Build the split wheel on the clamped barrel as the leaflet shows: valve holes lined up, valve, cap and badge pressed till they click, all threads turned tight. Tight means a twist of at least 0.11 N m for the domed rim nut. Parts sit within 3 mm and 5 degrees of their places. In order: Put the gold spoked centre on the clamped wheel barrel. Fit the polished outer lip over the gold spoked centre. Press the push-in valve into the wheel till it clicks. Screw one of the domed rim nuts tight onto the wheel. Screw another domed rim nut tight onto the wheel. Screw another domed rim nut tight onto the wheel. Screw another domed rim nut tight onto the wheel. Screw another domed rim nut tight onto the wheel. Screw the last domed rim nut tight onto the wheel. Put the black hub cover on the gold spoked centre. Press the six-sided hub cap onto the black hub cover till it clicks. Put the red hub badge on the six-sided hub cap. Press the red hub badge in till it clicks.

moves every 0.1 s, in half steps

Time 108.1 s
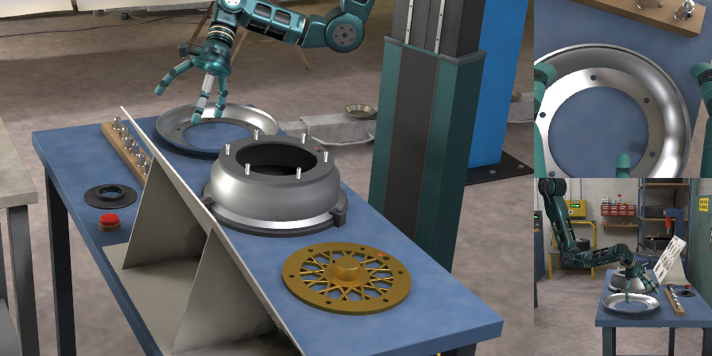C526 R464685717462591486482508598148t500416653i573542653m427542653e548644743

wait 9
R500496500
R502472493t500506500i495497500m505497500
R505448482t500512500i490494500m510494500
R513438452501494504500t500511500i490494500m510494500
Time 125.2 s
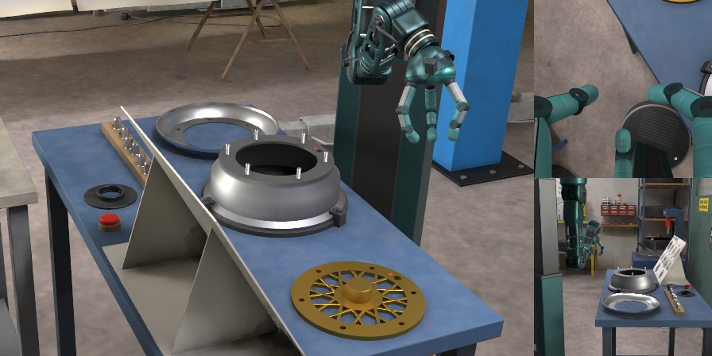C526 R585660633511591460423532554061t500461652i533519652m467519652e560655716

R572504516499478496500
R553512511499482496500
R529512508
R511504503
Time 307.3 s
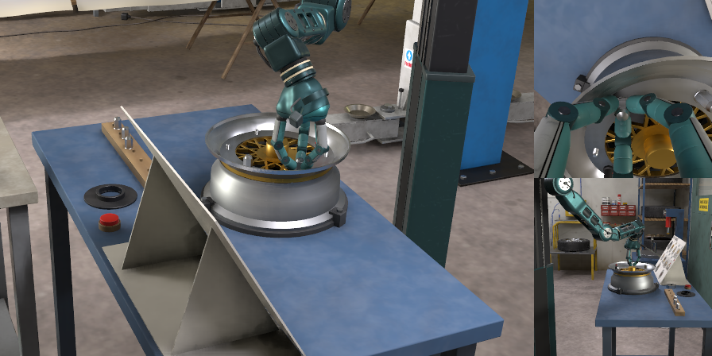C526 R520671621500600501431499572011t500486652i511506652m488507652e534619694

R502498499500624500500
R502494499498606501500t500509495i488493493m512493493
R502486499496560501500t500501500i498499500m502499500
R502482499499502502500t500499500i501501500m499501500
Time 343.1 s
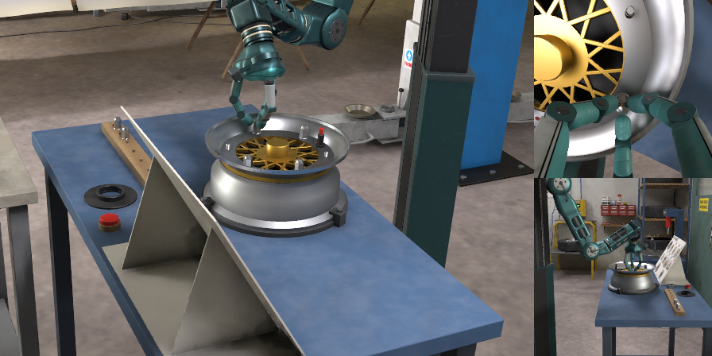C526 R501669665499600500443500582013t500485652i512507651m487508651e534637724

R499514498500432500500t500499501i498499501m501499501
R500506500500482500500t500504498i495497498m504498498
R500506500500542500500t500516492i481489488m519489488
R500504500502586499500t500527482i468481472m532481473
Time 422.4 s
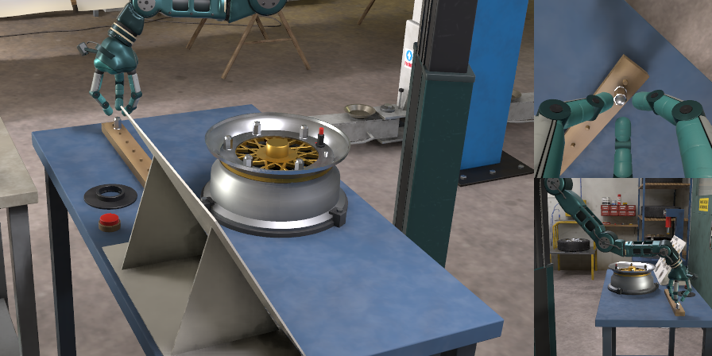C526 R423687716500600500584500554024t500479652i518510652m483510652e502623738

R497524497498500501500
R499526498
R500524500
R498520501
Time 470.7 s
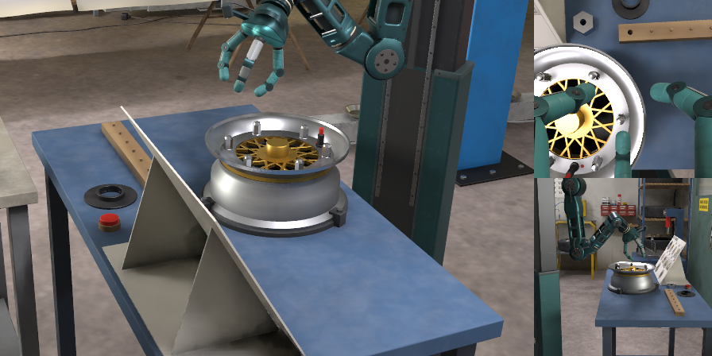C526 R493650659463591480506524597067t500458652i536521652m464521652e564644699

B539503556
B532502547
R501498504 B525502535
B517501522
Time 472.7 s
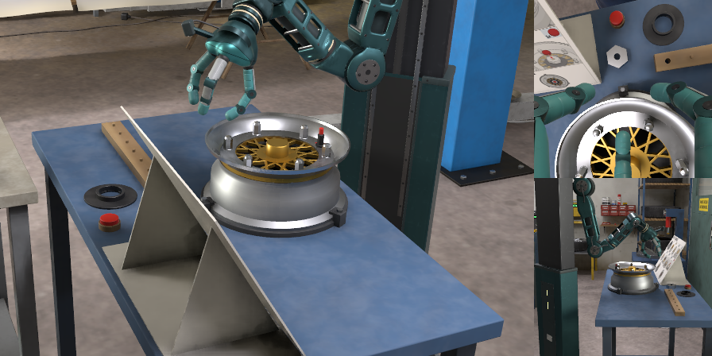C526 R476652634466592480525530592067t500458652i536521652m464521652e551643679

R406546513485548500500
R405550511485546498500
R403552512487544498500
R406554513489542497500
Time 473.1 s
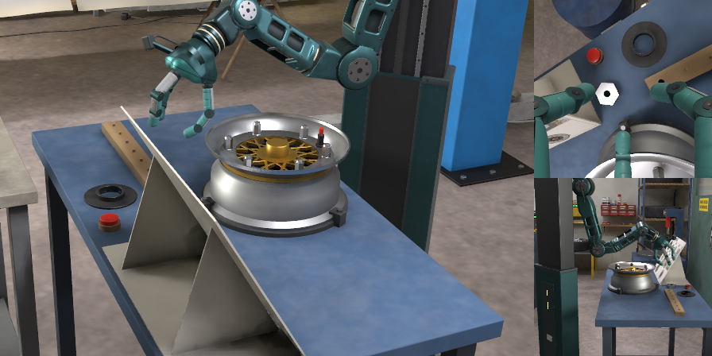C526 R456661636462591483554537576067t500458652i536521652m464521652e546642678

R410556514490538495500
R414560513497534482500
R418564512503530468500
R428566509509526460500
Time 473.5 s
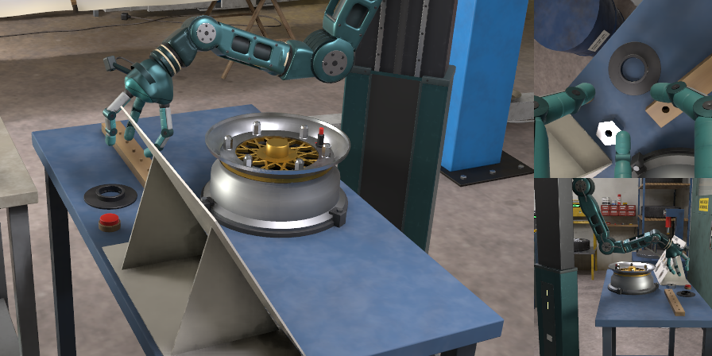C526 R439674639471595489575530559067t500458652i536521652m464521652e531637674

R443566506512522457500
R461564503512516463500
R478560502510512470500
R492554502506508484500
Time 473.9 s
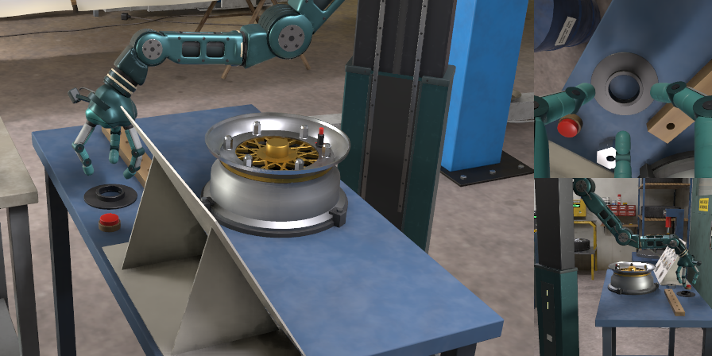C526 R430688640497600499587503550067t500458652i536521652m464521652e510623668

R498540501503504495500
R502524501
R500508500500500500500
hold
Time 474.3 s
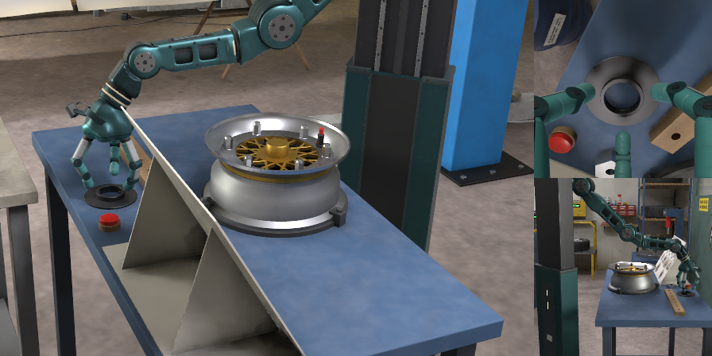C526 R430693641500600500588500548067t500458652i536521652m464521652e507619667

hold
hold
hold
R500512500
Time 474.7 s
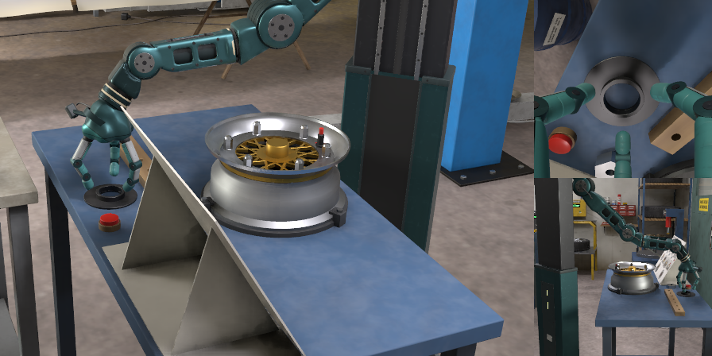C526 R430694641500600500588500548067t500458652i536521652m464521652e507619667

R499524498501500502500
R499526498
R499520498
R500512500
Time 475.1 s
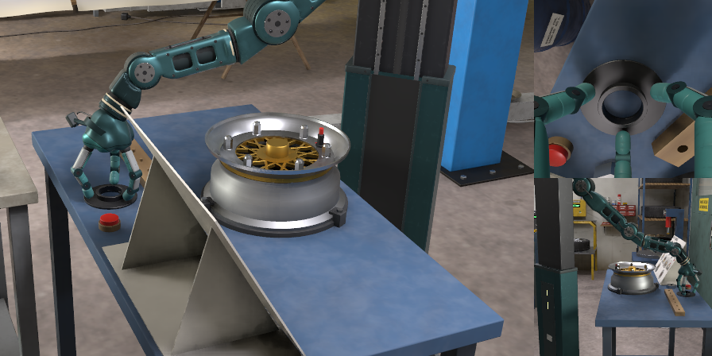C526 R430698640500600500588500548067t500458652i536521652m464521652e505617666

hold
R500500500
Rt500502500i498499500m502499500
Rt500508500i493496500m507496500
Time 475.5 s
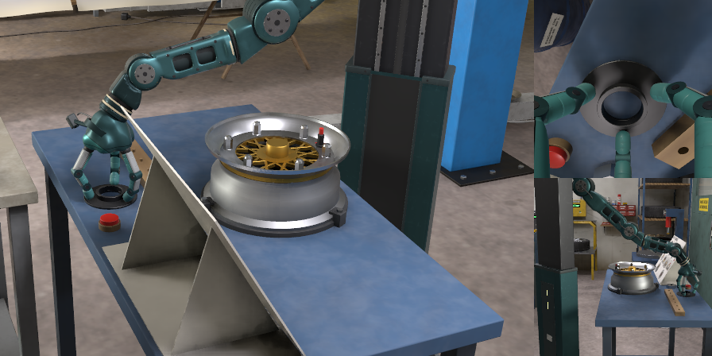C526 R430699640499600500588500548065t500459652i535520652m465520652e505617666

Rt500511500i490494500m510494500
Rt500512500i490494500m510494500
Rt500505500i490494500m500500501
Rt500502499i497498499m504498499
Rt500506498i493496497m508495497
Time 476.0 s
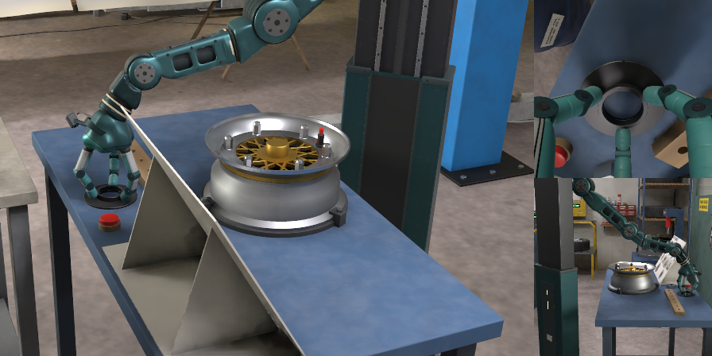C526 R430698640499600500588501548053t500466653i529517654m469518653e505617666

Rt500510496i489494495m513492495
hold
Rt500509497
Rm511493496
hold
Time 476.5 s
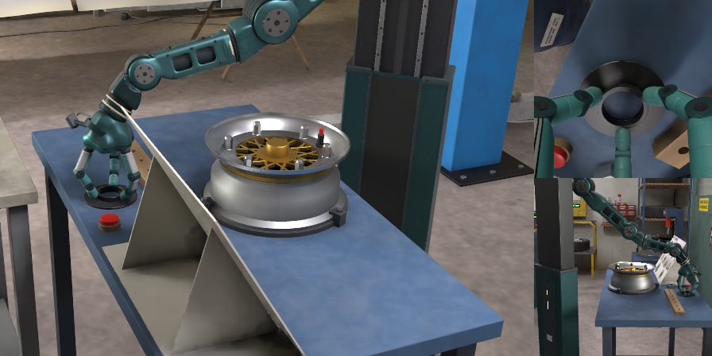C526 R430699640500600500588500548051t500466652i529516652m470517652e505617666

hold
R502472499499500502500
R506444498498498507500
R516430497496496514500
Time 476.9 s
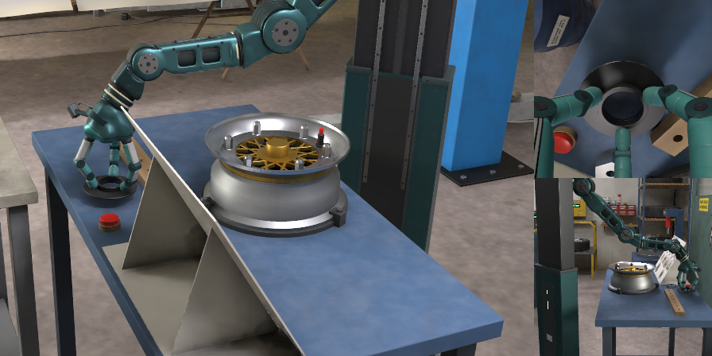C526 R431692640496600499587504549051t500466652i529516652m470517652e509621668

R526432496494496521500
R530436495491496526500
R540432493489494533500
R553426491488490539500
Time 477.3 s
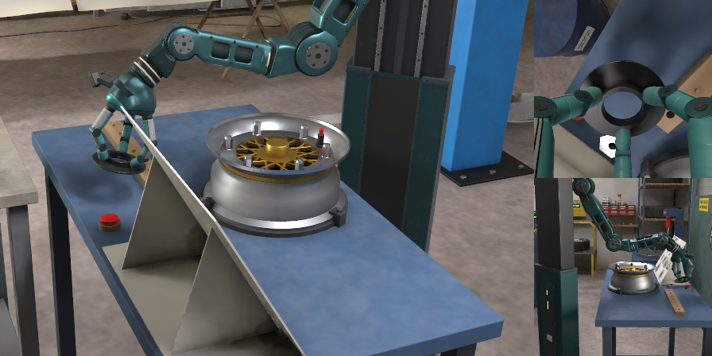C526 R437677639476597491582525551051t500466652i529516652m470517652e525634672

R571422492488488537500
R581424491492488529500
R589430491494486516500
R591438492500484506500
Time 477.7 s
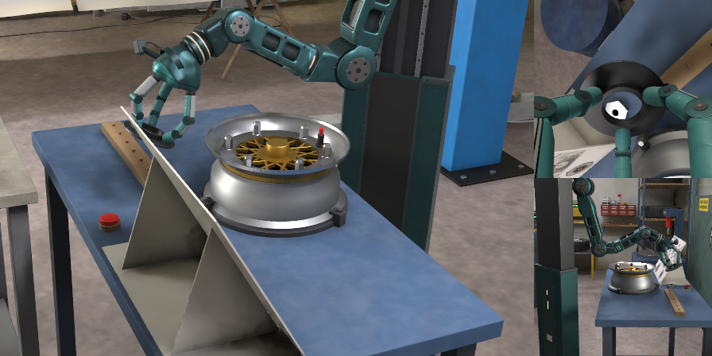C526 R454662637460590483571542556051t500466652i529516652m470517652e545642677

R596448495502484499500
R599458498504482499500
R605466502505480496500
R608474506507480494500
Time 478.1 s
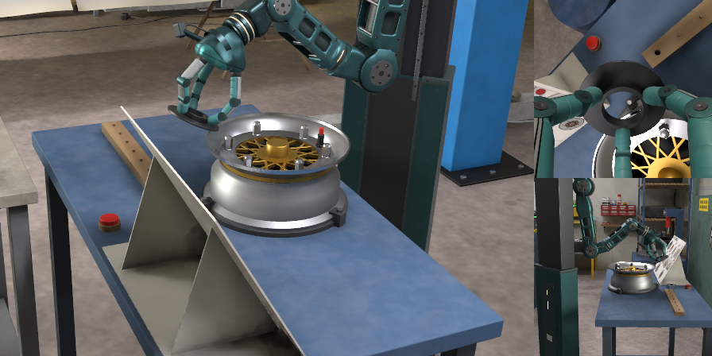C526 R475653637463591481564540566051t500466652i529516652m470517652e557644681

R610486507510480485500
R609498508517478474500
R601510512523478464500
R596522514526480461500
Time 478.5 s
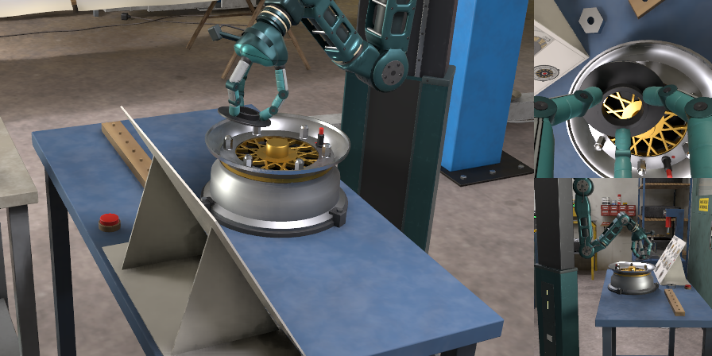C526 R498654640482598489558519579051t500466652i529516652m470517652e562645683

R581532514525482464500
R567538514519484472500
R545542512511490482500m511492496
R525544507m511492496
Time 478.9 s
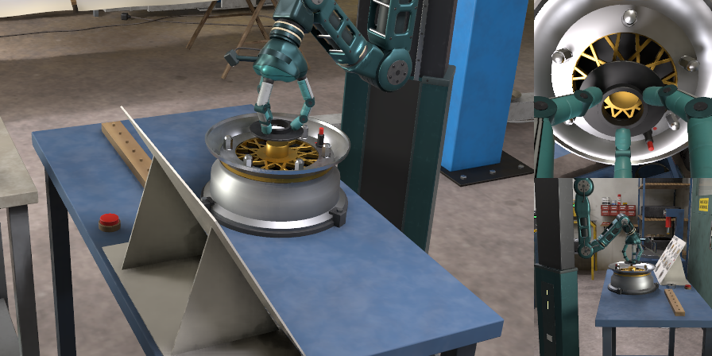C526 R510662643499600500553501585051t500466652i529516652m470517652e564645684

R507532502501498498500m511492496
R500516500m511492496
Rm511492496
Rm511492496
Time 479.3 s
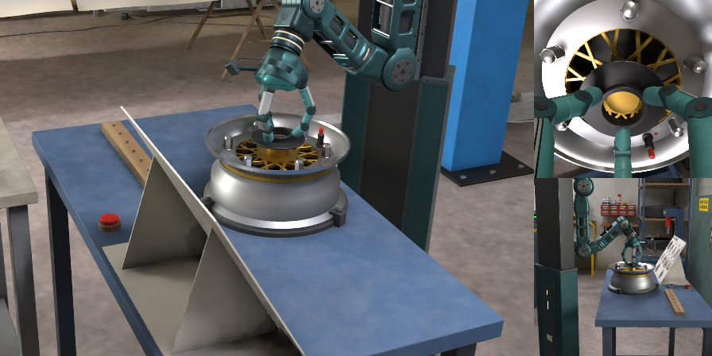C526 R511665643500600500552500585051t500466652i529516652m470517652e567645685

Rm511492496
R502502499m511492496
R502506499m510492496
R500508500m510492496
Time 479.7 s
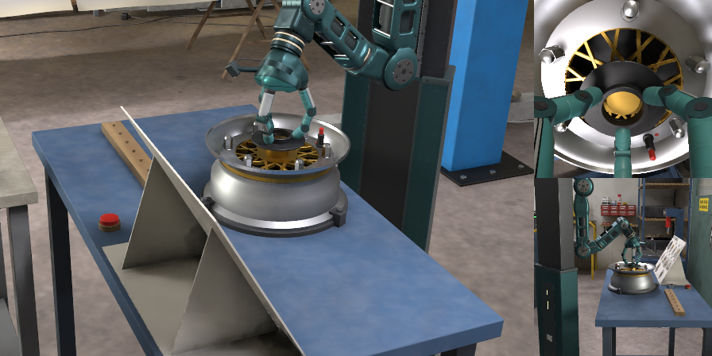C526 R511666643500600500552500585051t500466652i529516652m470517652e568645686

R500510500m510492496
R500510500m510492496
R500510500m510492496
R500510500m510492496
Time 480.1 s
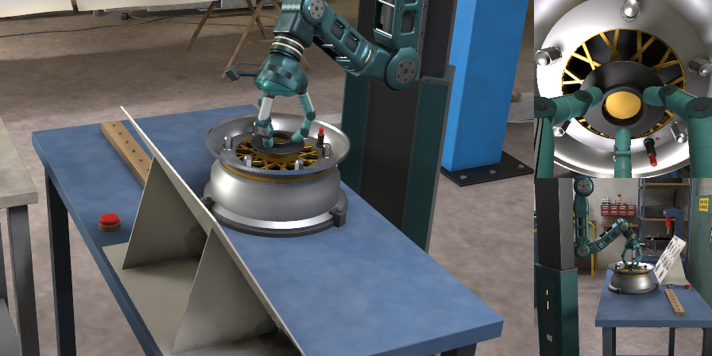C526 R511668643500600500552500585051t500466652i529517652m470517652e569645686

R500510500m510492496
R500510500m510492496
R500510500m510492496
R500510500m510492496
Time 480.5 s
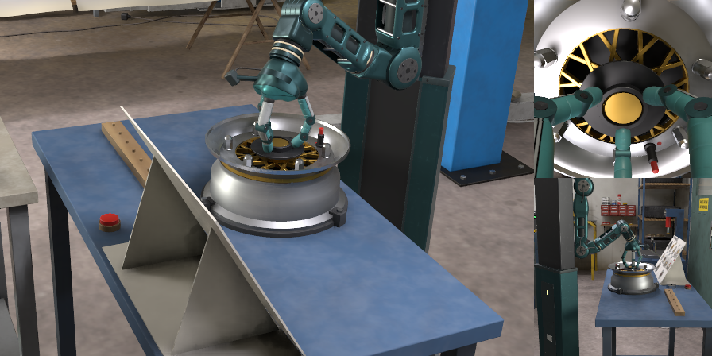C526 R511670643500600500552500585051t500466652i529517652m470517652e570645687

R500510500m510492496
R500510500m510492496
R500510500m510492496
R500508500m510492496
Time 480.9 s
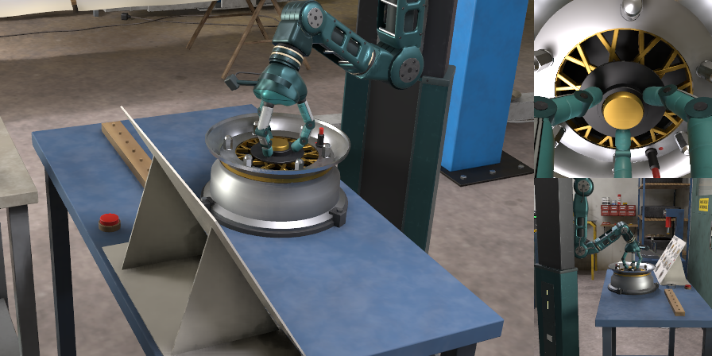C526 R511673643500600500552500585051t500466652i529516652m470517652e571644687

Rm510492496
Rm510492496
Rm510491496
Rm510491496
Rm510491496
Rt500506498i492496497m507494498
Rt500502500i498499500m502498500
R500498500t500499500i501500500m499500500
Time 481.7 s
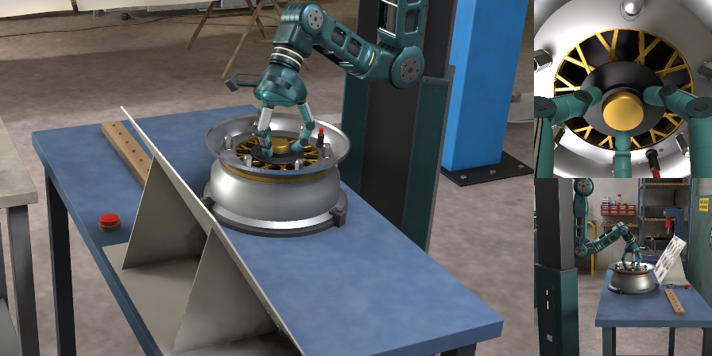C526 R511673643500600500552500585053t500465653i529517653m470518652e571644688

R500496500t500499500i501501500m499501500
R499490498t500498500i501501500m499501500
R498468499499502502500t500498500i502501500m498501500
R487446498495504506500t500494500i506503500m495503500
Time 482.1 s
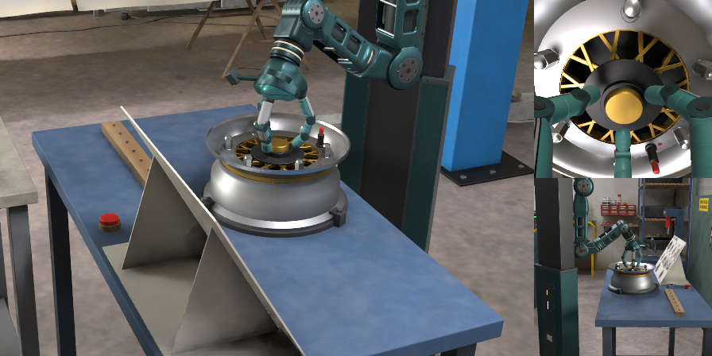C526 R510668643498600499553501585057t500463653i531518653m468519652e570644687

R463440494486514517500m496502500
R438448489477522530500t500501500i501500500m501499500
R423464485471528538500i498499500
R417476479471530536500
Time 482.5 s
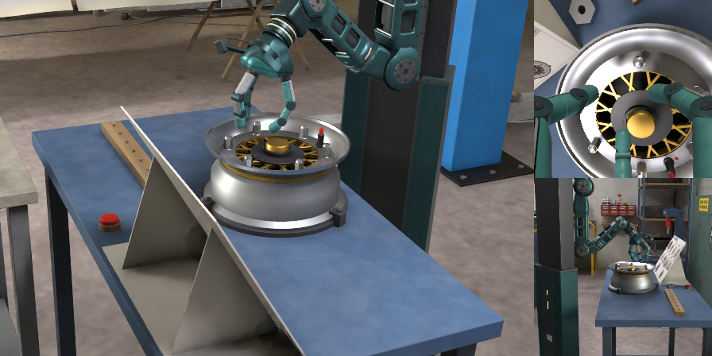C526 R496659640477596485563527573059t500462653i533519653m467519652e569645686

R412484472476528526500
R406492463482524518500
R399504455488518510500
R402516450
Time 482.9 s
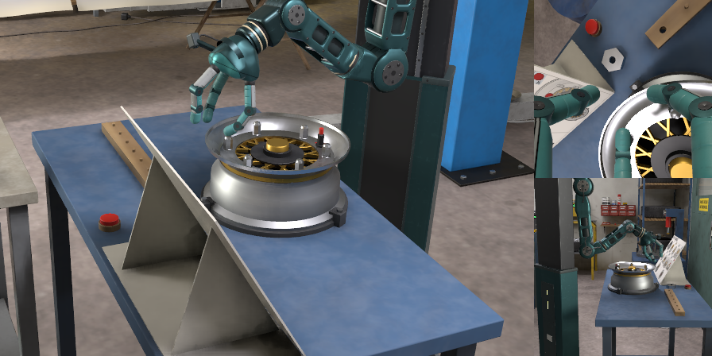C526 R477658632465591479569541559058t500463653i533519653m468519652e562645683

R409530447501496504500
R422546448506488500500
R436566452517480487500
R450578458525478472500
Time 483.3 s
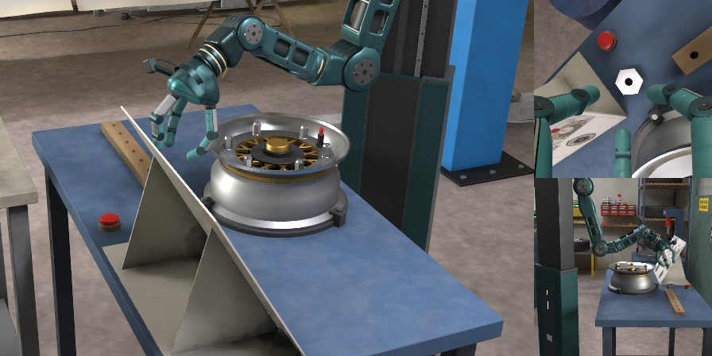C526 R462668621472594483565532569058t500463653i533519653m468519652e547642674

R463584467529478462500
R477584478526482461500
R488578487520486469500
R496568493513492480500
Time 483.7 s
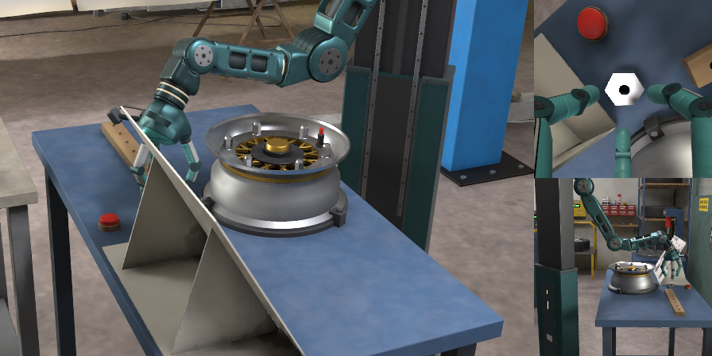C526 R458686618497600498561503579058t500463653i533519653m468519652e529634665

R499554498507496490500
R500540500
R501524502
R500508500
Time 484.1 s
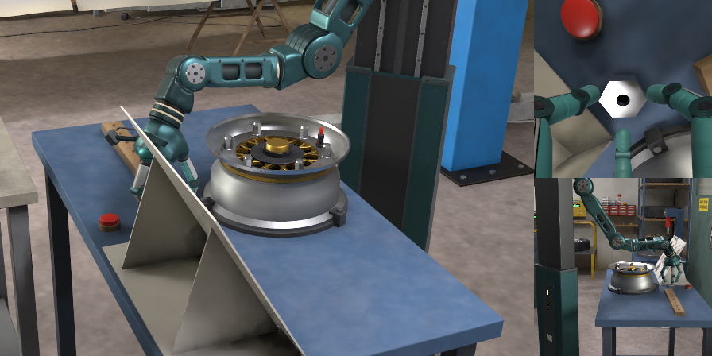C526 R458693618500600500560500580058t500463653i533519653m468519652e526632663

hold
hold
R502514501500498500500
R502528501500496500500
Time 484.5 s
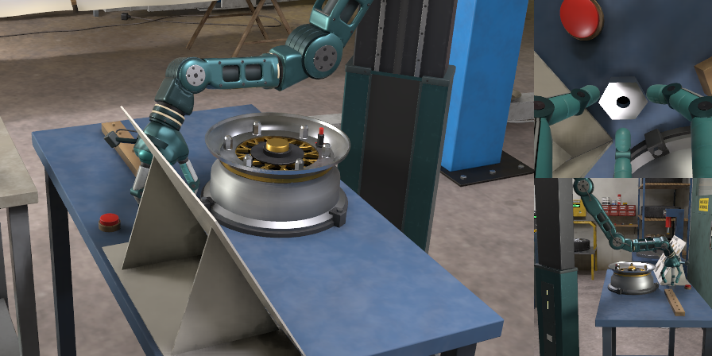C526 R458695618500600500560500580058t500463653i533519653m468519652e526632663

R501532502
R498526501
R500516500
hold
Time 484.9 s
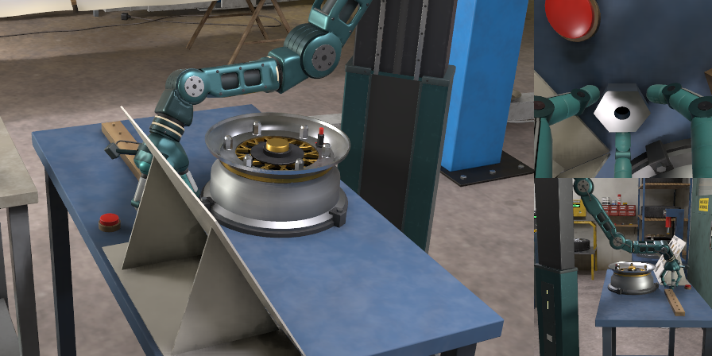C526 R458699618500600500559500581058t500463653i533519653m468519652e526632663

hold
Rt500503500i497498500m502499500
Rt500509500i492496500m507496500
Rt500512500i489494500m510494500
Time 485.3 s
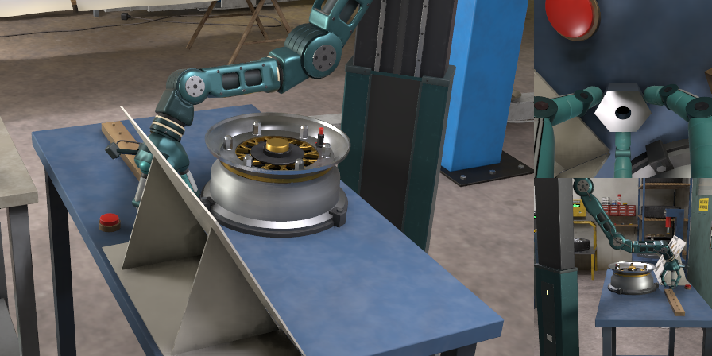C526 R458699618500600500559500581050t500468653i529517653m471517653e526632663

Rt500501500i496497500m505497500
Rt500512495i484491493m515491493
Rt500525488i469482481m530482482
Rt500534482i460477471m539477472
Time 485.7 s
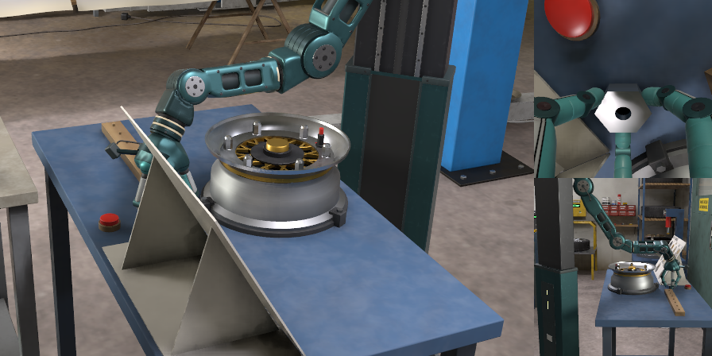C526 R458699618500600500559500581046t500469652i527516652m473516652e526632663

Ri461477472
Ri461478473m538478474
Rt500532483
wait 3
R500472500499500502500
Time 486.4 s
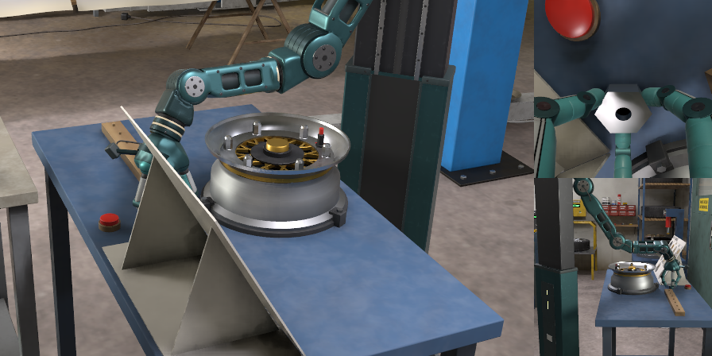C526 R458699618500600500559500581045t500470652i527515652m473516652e526632663

R500442500494502508500
R505418503487504519500
R514406504480508531500
R523400508474512539500
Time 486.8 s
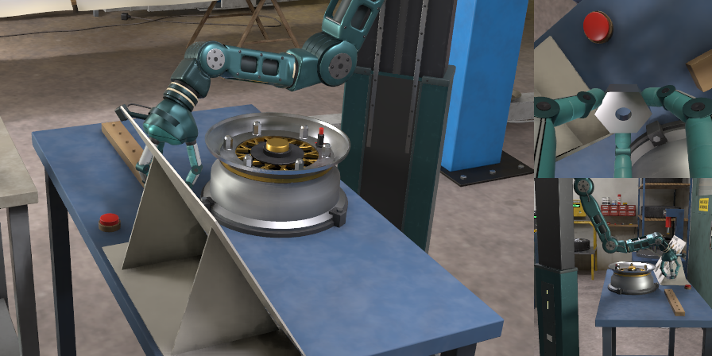C526 R459681618483598489561519577045t500470652i527515652m473516652e534637668

R530402510470512540500
R544408516476512530500
R556416521484512515500
R573434529491508505500
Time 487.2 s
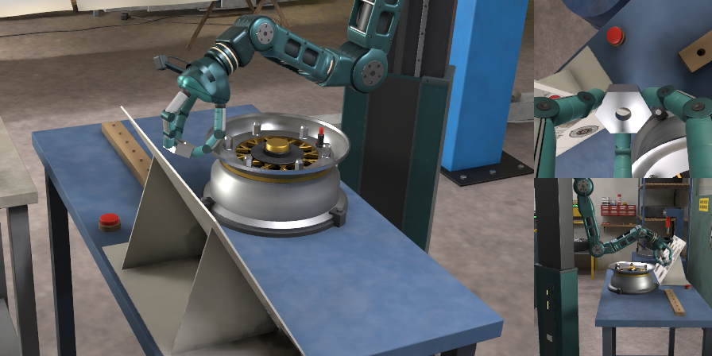C526 R468662621464590477561541567045t500470652i527515652m473516652e551643676

R584452536498502499500
R593472541501498498500
R597482545505494494500
R597492546514488483500
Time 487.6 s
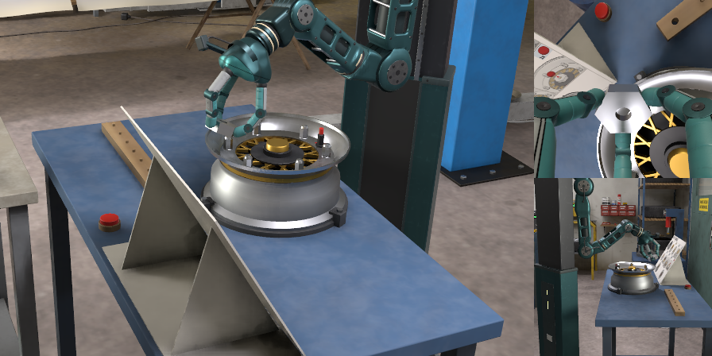C526 R487656630467592477561539569045t500470652i527515652m473516652e564645684

R591498546521486473500
R583506542529486464500
R576512540530486462500
R562520534525490465500
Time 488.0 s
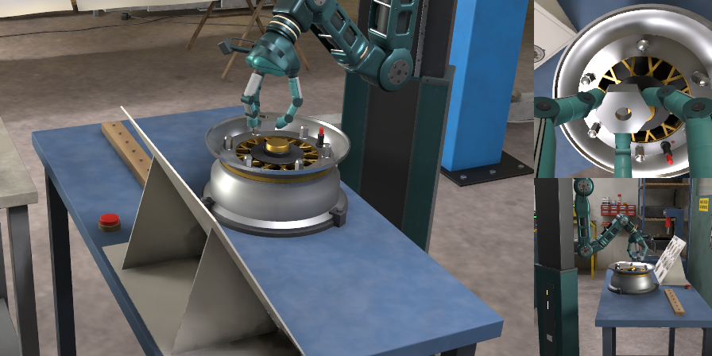C526 R505658639490599493559511580045t500470652i527515652m473516652e565645684

R550528529519494473500
R533536520512496484500
R515536510
R505524503
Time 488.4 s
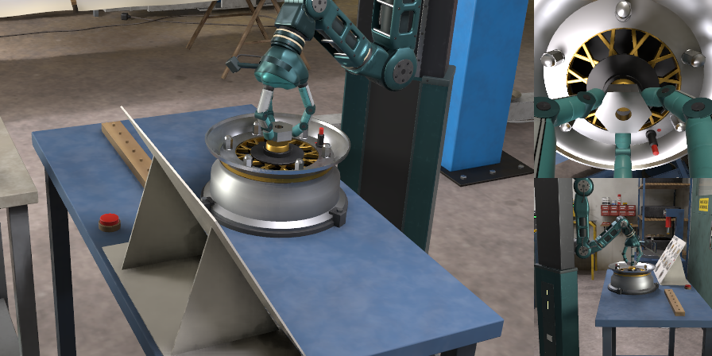C526 R511665643500600500558500582045t500470652i527515652m473516652e567645685

hold
hold
hold
R500500500
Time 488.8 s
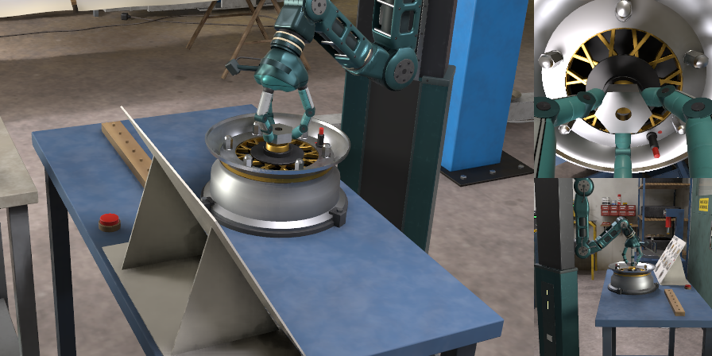C526 R511665643500600500558500582045t500470652i527515652m473516652e568645686

R500504500
R500508500
R498510499
R498510499
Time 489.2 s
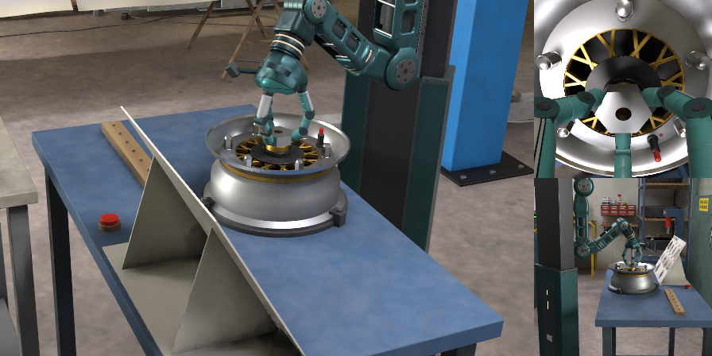C526 R511667643500600500558500582045t500470652i527515652m473516652e568645686

R500512500
R500512500
R500510500
R500508500
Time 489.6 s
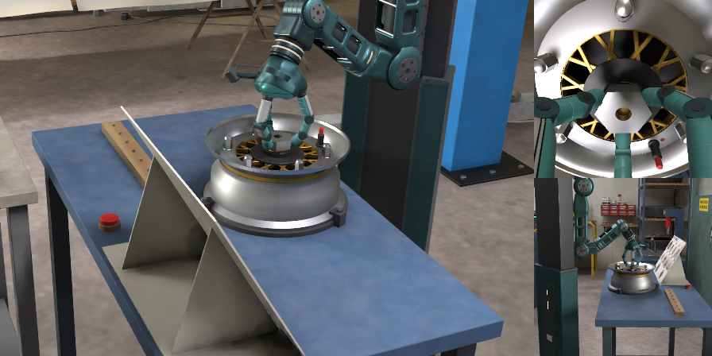C526 R511669643500600500558500582045t500470652i527515652m473516652e569645687

R500506500
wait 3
R500502500
R500506500
R500508500
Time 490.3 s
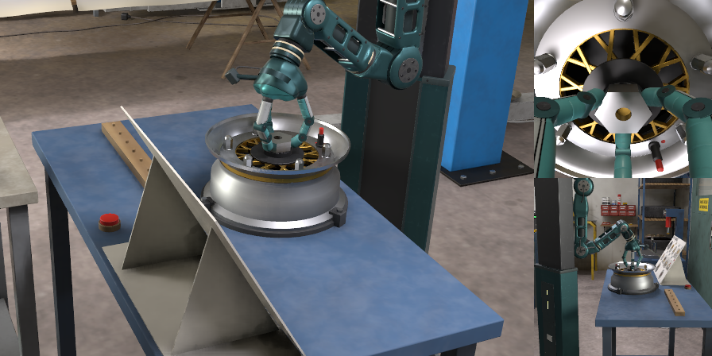C526 R511670643500600500558500582045t500470652i527515652m473516652e570644687

R500508500
R499510498
R499514498
R500514500
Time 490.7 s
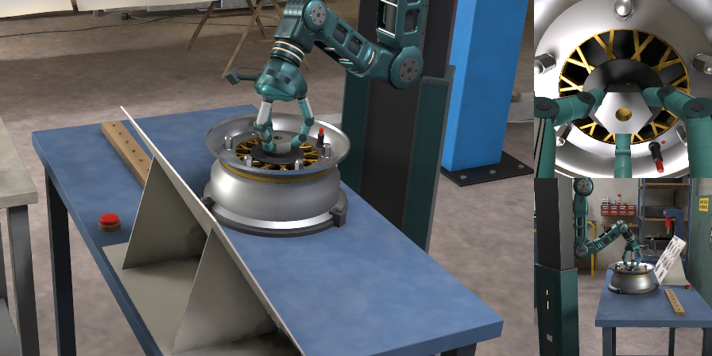C526 R511670643500600500558501582045t500470651i527515652m473516652e570644687

R499514498
R499516498
hold
hold
R499504498
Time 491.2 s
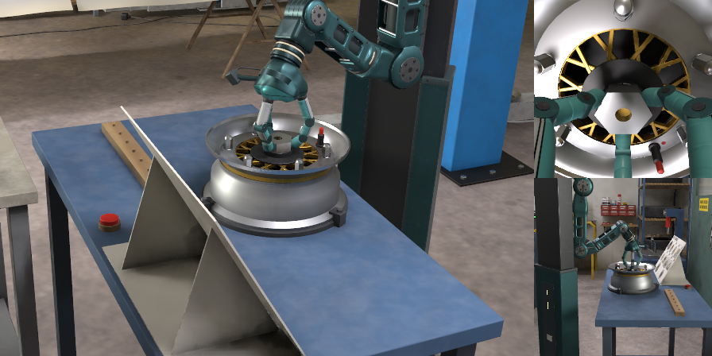C526 R511670643499600499558501582045t500470651i527515652m473515651e571644687

R500496500500500500500
R500496500
hold
hold
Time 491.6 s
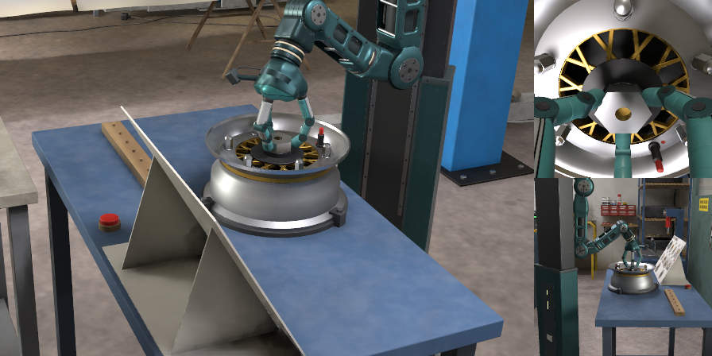C526 R511670643499600500558501582045t500470651i527515652m473515651e571645688

R500498500t500517493i478487490m521488490
R498500499t500501500i499500500m501500500
Rt500499500i501500500m499500500
Rt500499500i501500500m499500500
R500500500t500498500i501500500m499500500
